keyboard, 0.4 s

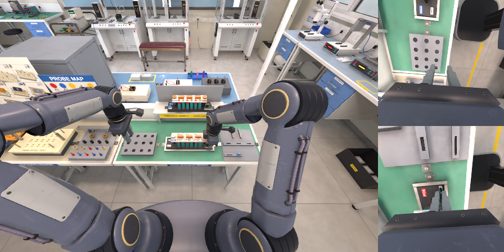R 116 648 407, 0 100 0, 0 0 -100, 5. L -272 510 367, 0 100 0, 0 0 -100, 30. Base. Head 0 50. Camera 696, 0 77 64, 100 0 0

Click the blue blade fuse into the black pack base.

R> r6 z9
